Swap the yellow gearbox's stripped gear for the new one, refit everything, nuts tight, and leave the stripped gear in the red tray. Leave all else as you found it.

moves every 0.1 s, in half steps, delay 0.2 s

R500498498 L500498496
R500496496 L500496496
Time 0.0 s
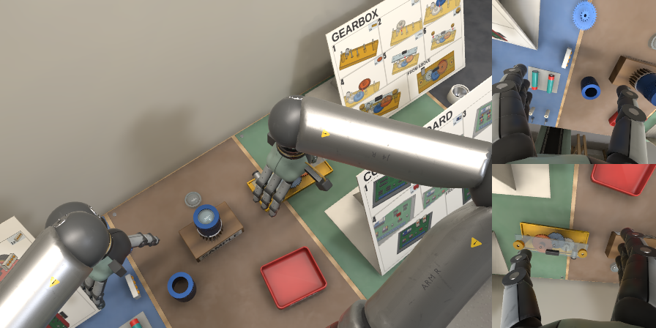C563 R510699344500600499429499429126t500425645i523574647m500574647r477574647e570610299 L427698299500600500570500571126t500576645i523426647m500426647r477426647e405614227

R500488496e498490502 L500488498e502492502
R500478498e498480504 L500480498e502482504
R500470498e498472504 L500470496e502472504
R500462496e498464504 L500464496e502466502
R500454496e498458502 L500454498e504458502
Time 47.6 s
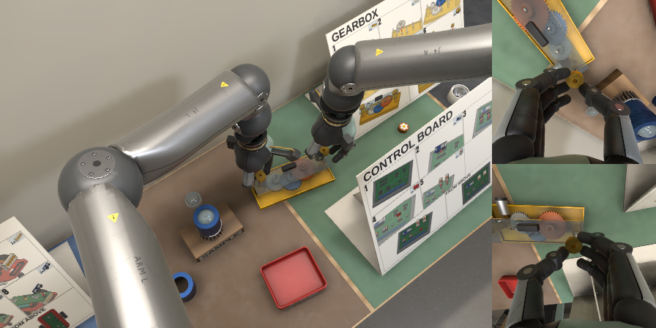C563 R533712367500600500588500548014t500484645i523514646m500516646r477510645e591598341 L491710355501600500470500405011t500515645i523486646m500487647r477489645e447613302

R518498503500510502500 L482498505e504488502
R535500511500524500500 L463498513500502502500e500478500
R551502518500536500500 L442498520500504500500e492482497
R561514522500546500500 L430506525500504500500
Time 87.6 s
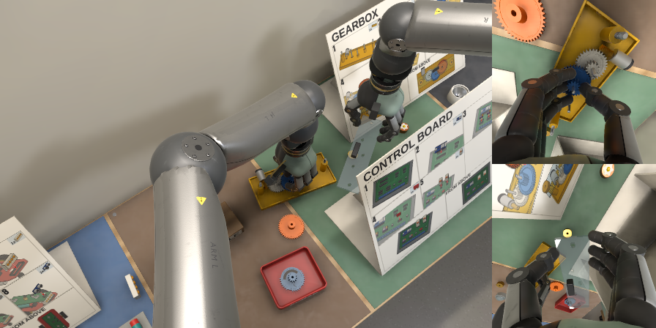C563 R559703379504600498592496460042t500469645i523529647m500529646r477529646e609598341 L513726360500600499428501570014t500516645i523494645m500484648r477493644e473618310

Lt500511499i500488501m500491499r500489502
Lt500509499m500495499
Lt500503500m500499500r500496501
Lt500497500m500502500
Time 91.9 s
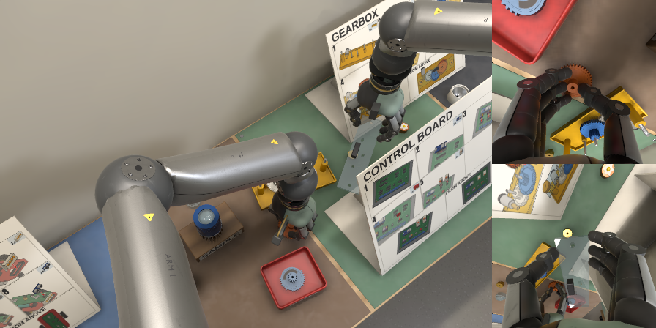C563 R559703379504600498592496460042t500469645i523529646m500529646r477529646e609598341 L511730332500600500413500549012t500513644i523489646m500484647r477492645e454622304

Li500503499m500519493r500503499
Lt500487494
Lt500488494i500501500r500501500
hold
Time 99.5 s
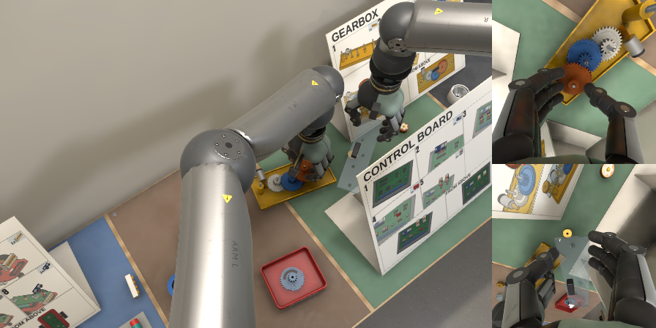C563 R559703380504600498592496460042t500469645i523529646m500529646r477529646e609598341 L521722366500600501414500551028t500524645i523478647m500478647r477477647e482619311

R496498496 L466458496500476500500r500501500
R490500493500506500500 L442468494500456500500
R481504489500516500500 L422480494500438500500e440494492
R461512481500530500500 L406492495498426500500e439490486
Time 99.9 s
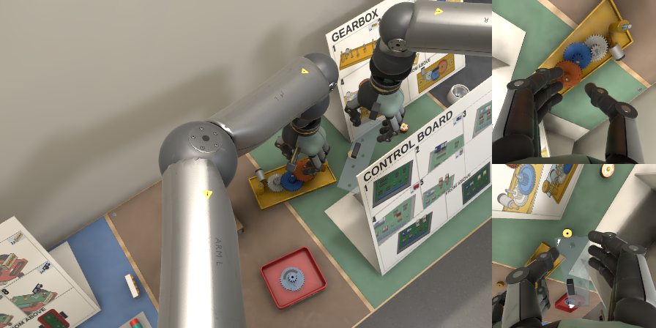C563 R558704379504600498592496460042t500469645i523529646m500529646r477529646e609598341 L516713366500600501408500538031t500525645i523476647m500476647r477476647e476614311

R444518474500544500500 L396496497500416498500e431494485
R428524467500558500500 L392498494500412498500e429508481
R420528462500564500500 L396498493500414500500e439502478
R424534463500562500500 L402504493498418500500e453504481
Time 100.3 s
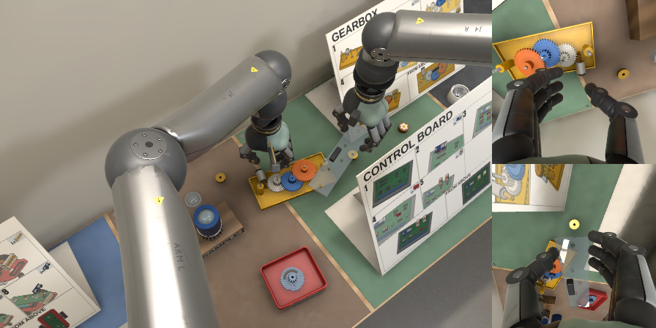C563 R549707375503600497578496437042t500469645i523529646m500529646r477529646e605602341 L495712365500600501402500481032t500525645i523476647m500476647r477476647e460612308

R434538467500554500500 L412510494500422500500e459512481
R456532477500538500500 L428522495500428500500
R475522486500522502500 L446530496500438500500
R490512493500512502500 L462536495500450500500
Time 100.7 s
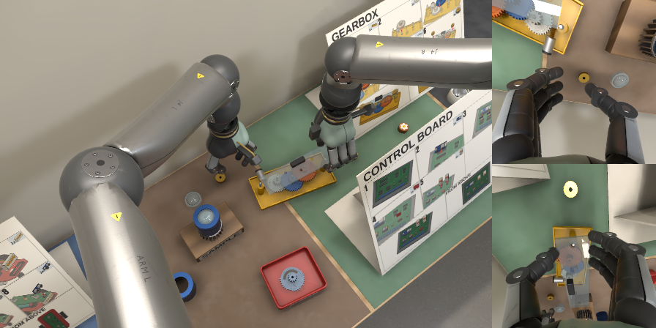C563 R533715368502600496544496410042t500469645i523529646m500529646r477529646e593611341 L475714364500600501431500428032t500525645i523476647m500476647r477476647e448613302

L476532496500462500500
L486524497500474500500
Rm500489498 L492514497500486500500
L496506498502494500500
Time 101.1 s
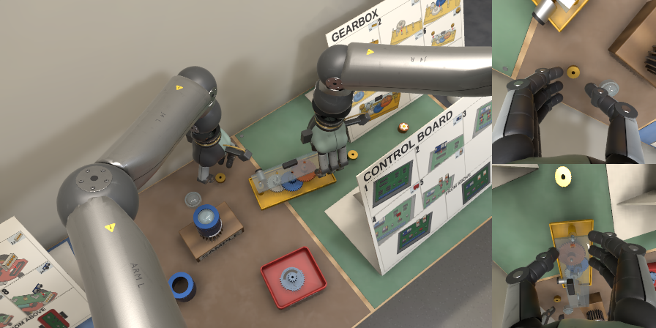C563 R531718367501600496537496407042t500469645i523529646m500529646r477529646e591614340 L467721363500600500460500408032t500525645i523476647m500476647r477476647e444620300

hold
hold
L502496498
hold
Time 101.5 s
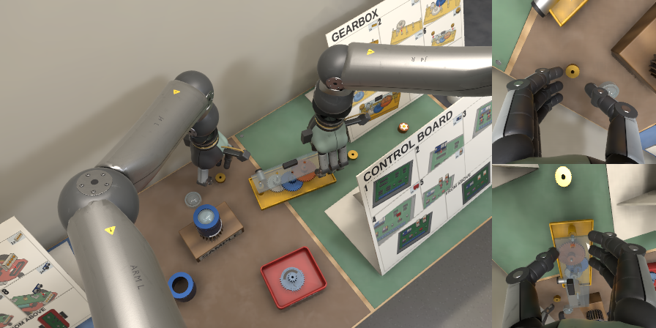C563 R531717367501600496537496407043t500469645i523529646m500529646r477529646e591614340 L466723363500600501464501407032t500525645i523476647m500476647r477476647e444621299

hold
L504498498
R502498496
hold
R502498498 L502496496
hold
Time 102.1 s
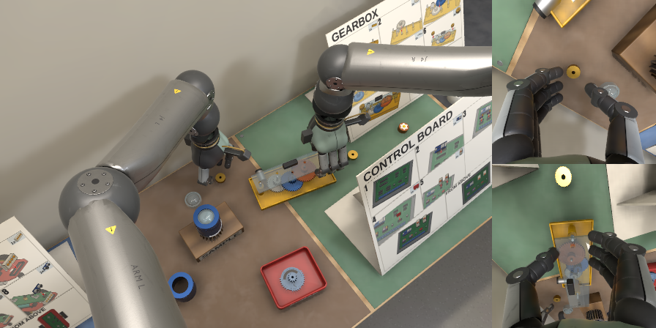C563 R531717367501600496537496407043t500469645i523529646m500529646r477529646e591614340 L466723364500600501464501407032t500525645i523476647m500476647r477476647e444621299

hold
R502502498 L500498498
R504506498502502500500
R504508498
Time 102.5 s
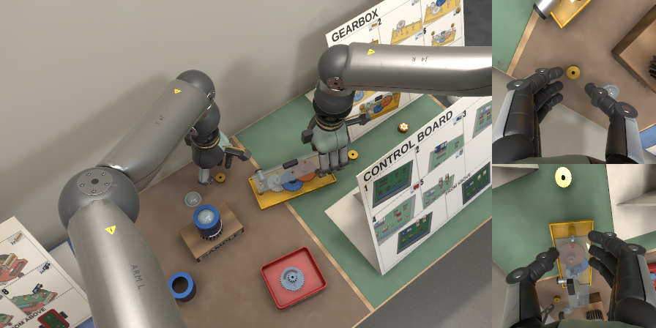C563 R531717367501600496537496407043t500469645i523529646m500529646r477529646e591614340 L466722364500600501464501407032t500525645i523476647m500476647r477476647e444621299

R502510498500502500500
R502510498
R502510498
R502508498
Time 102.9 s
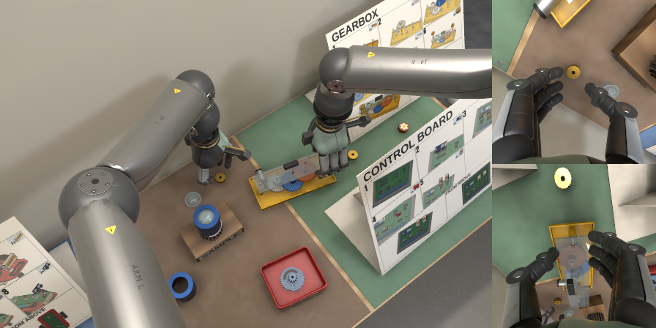C563 R532720367501600496536496407043t500469645i523529646m500529646r477529646e591615340 L466722364500600501464501407032t500525645i523476647m500476647r477476647e444621299

R502504498
hold
hold
R502500498
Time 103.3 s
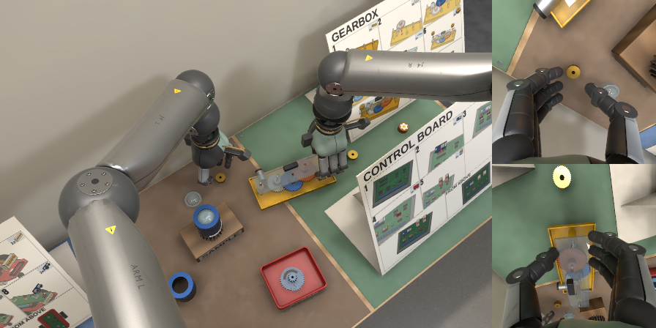C563 R532722367501600496536496407043t500469645i523529646m500529646r477529646e590616340 L466722364500600501464501407032t500525645i523476647m500476647r477476647e444621299

R502504498
R502506498
R502508498
R500506498
R500504498
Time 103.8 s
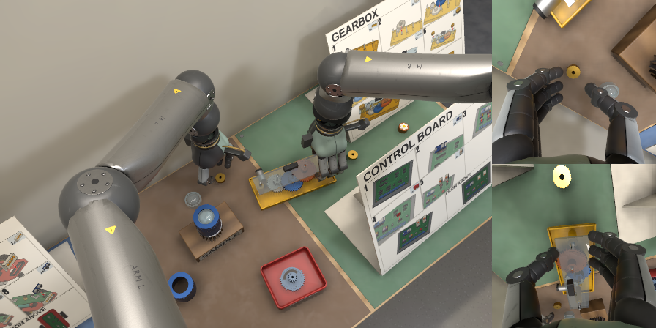C563 R532722367501600496536496407043t500469645i523529646m500529646r477529646e590617340 L466722364500600501464501407032t500525645i523476647m500476647r477476647e444621299

hold
hold
R502500496504500500500t500516495i500492498m500492498r500492498
R502498496508500503500t500506499i500497500m500497500r500497500
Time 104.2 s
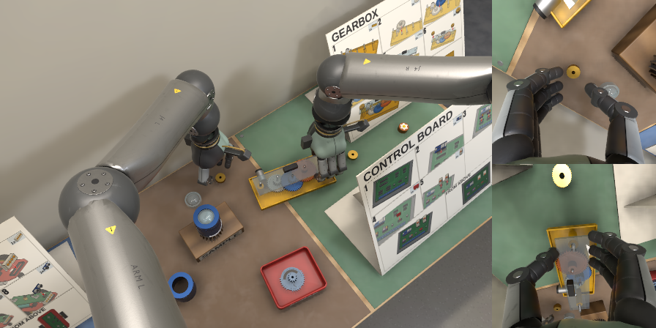C563 R532724367501600496536496407043t500469645i523529646m500529646r477529646e590618340 L466722364500600501464501407032t500525645i523476647m500476647r477476647e444621299

R502498498506500502500t500499500i500501500m500501500r500501500
hold
Rt500499500i500501500m500501500r500501500
R500498498i500501500m500501500r500501500
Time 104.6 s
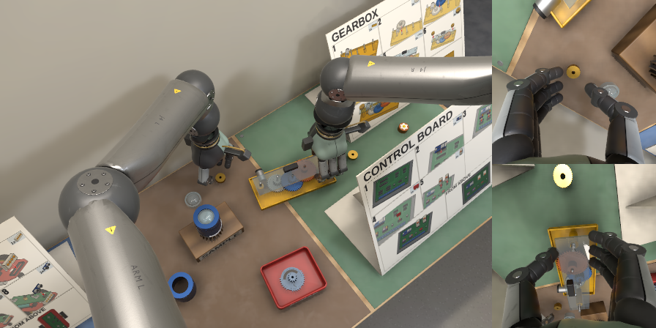C563 R532724367500600500536500407044t500468645i523529647m500529647r477530646e592618340 L466722364500600501464501407032t500525645i523476647m500476647r477476647e444621299

R500496498t500497500i500503500m500503500r500503500
R500490498t500493500i500508500m500507500r500507500
R502478498i500506500m500506500r500506500
R504466498502498500500t500502500i500497500m500498500r500498500
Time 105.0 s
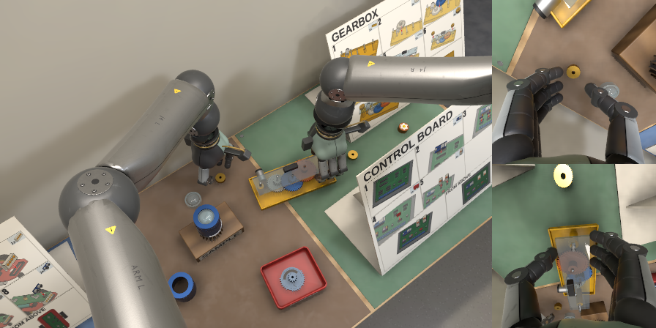C563 R532724367500600500536500407047t500467645i523531647m500531647r477531647e592617340 L466722364500600501464501407032t500525645i523476647m500476647r477476647e444621299

R514458501500484500500t500509500i500491500m500491500r500492500
R528458506500466500500t500512500i500488500m500488500r500488500
R543472513500448500500t500503500i500499500m500498500r500498500
R555492518500436500500t500510498i500495499m500495499r500495499
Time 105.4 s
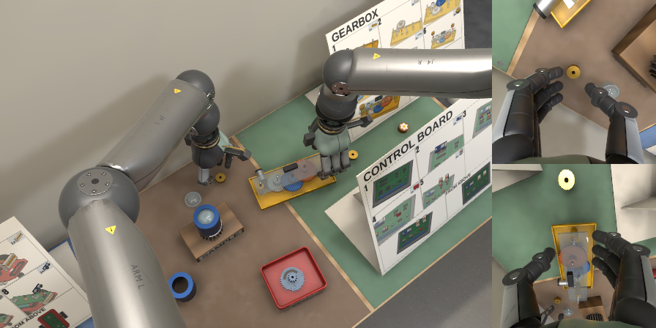C563 R533718368500600500541500409051t500464645i523533647m500533647r477533647e594613341 L466722364500600501464501407032t500525645i523476647m500476647r477476647e444621299

R553514518500436500500t500502500i500498500m500498500r500498500
R545528513500442500500t500502500i500499500m500499500r500499500
R545536513500442500500t500509498i500495499m500495499r500495499
R541536513500444500500t500501500i500499500m500499500r500499500
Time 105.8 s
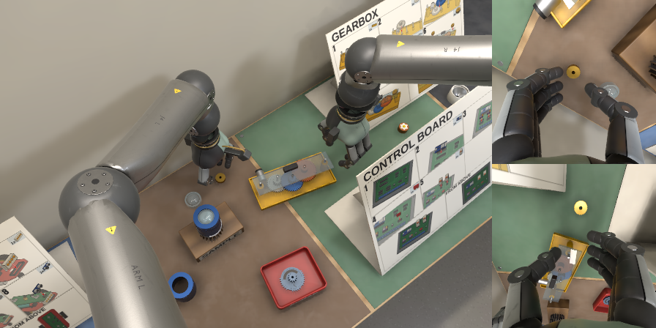C563 R543716372500600500575500434036t500473644i523526646m500526646r477527646e602608341 L466722364500600501464501407032t500525645i523476647m500476647r477476647e444621299

R531526508502458500500t500503500i500498500m500498500r500498500
R522516506502472500500t500498501
R510506501
R502500498500496500500
